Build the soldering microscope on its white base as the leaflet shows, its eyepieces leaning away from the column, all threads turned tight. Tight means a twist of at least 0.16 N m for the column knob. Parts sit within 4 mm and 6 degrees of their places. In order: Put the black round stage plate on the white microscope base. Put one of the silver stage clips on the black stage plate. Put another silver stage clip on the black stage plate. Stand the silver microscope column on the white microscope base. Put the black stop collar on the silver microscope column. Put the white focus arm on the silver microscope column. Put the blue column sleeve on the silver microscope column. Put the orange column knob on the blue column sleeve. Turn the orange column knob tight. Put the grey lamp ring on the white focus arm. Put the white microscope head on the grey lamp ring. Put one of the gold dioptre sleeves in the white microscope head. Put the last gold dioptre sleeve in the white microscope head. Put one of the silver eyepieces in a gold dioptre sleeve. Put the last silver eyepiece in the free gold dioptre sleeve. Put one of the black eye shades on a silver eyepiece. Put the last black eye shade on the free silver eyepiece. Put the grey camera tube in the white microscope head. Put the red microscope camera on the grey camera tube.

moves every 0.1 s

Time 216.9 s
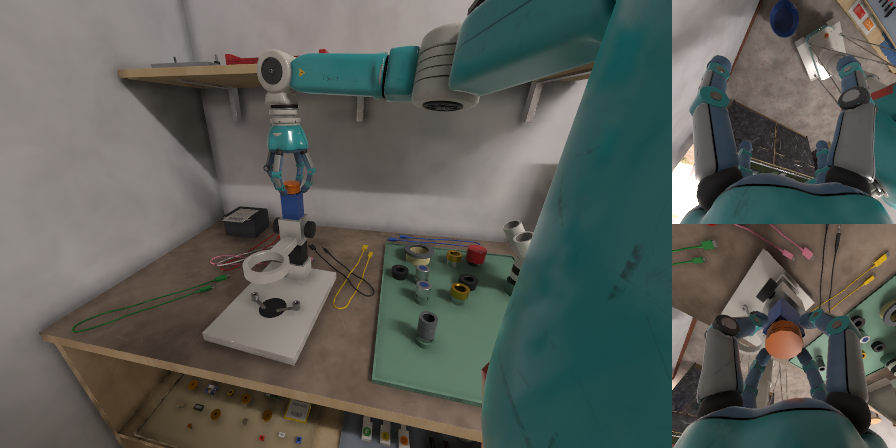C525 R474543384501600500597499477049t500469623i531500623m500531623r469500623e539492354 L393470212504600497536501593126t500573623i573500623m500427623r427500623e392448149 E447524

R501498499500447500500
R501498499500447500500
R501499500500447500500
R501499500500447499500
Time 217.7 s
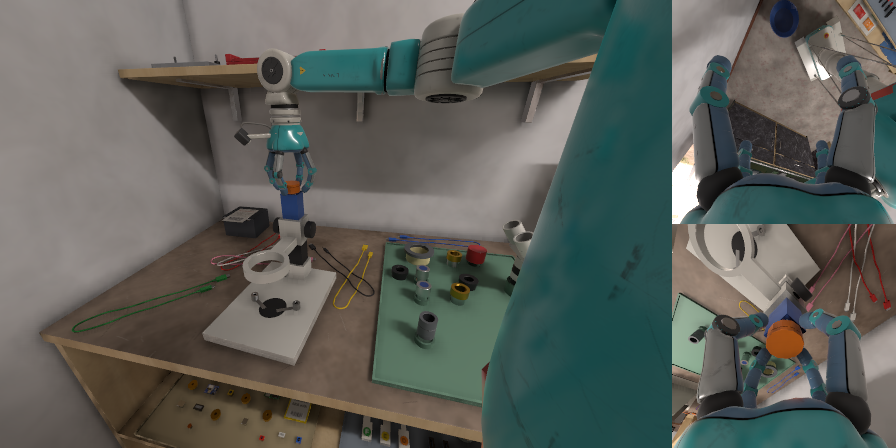C525 R474542384501600500531499595049t500469623i531500623m500531623r469500623e540489354 L393470212504600498536501593126t500573623i573500623m500427623r427500623e392448149 E447524

R501499500500446500500
R501499499500447500500
R501499499500447500500
R501498500500447499500
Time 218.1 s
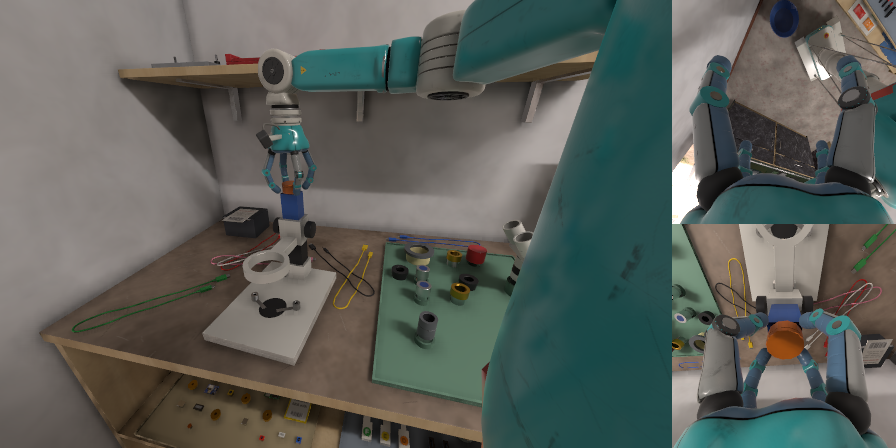C525 R474543384501600501445500584049t500469623i531500623m500531623r469500623e540488354 L393470212504600497536501593126t500573623i573500623m500427623r427500623e392448149 E447524

R501498500500448499500t500503500i498500500m500498500r503500500
R500499499499464500500t500506500i496500500m500496500r505500500
R500499499500486500500i496500500m500496500r505500500
Rt500505500i496500500m500496500r505500500
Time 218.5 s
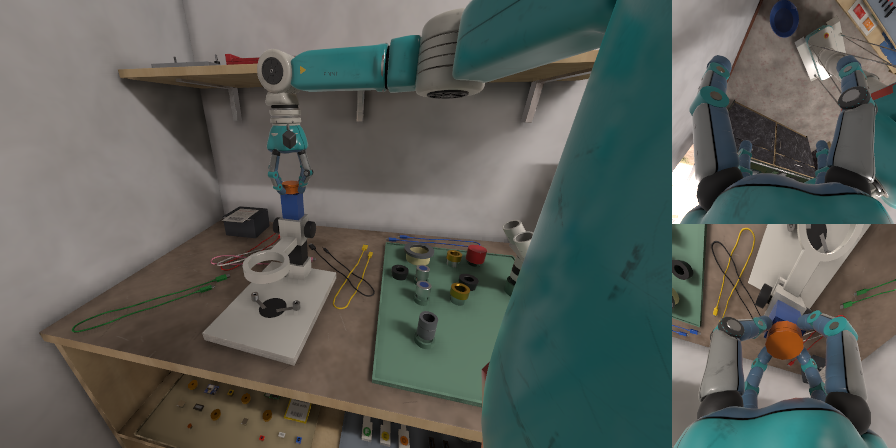C525 R474543384501600501416501554040t500474623i528500623m500528623r473500623e540488354 L393470212504600497536501593126t500573623i573500623m500427623r427500623e392448149 E447524

R501498500500500500500i496500500m500496500r504500500
Rt500502499i498500499m500498499r503500499
Rt500507497i492500497m500491497r509500496
R501498499500501500500t500511495i486500494m500486494r515500493
